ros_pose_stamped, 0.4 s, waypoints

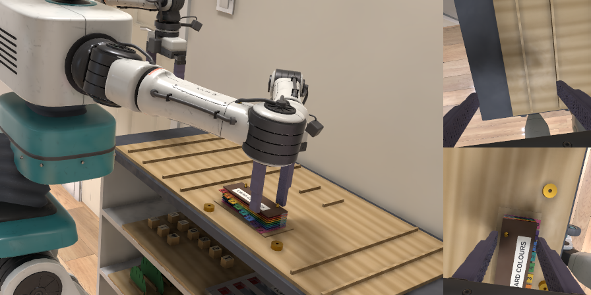R 389 -317 861, -1 -2 -100, -100 -1 1, 64. L 410 179 953, 0 0 -100, 0 -100 0, 128. Base. Camera -401 -1131 1399, 58 73 -35, 80 -58 11
right_pose: {position: {x: 0.3891, y: -0.3165, z: 0.8609}, orientation: {x: 0.711, y: -0.703, z: 0.001, w: 0.010}}
right_gripper: {position: 0.0637}
left_pose: {position: {x: 0.4101, y: 0.1792, z: 0.9528}, orientation: {x: 1.000, y: 0.001, z: 0.000, w: 0.000}}
left_gripper: {position: 0.1280}
base: {forward: 0.0000, left: 0.0000, turn_left: 0.000}

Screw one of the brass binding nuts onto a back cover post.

right_pose: {position: {x: 0.3873, y: -0.3196, z: 0.8744}, orientation: {x: 0.720, y: -0.694, z: 0.001, w: 0.010}}
right_gripper: {position: 0.0634}
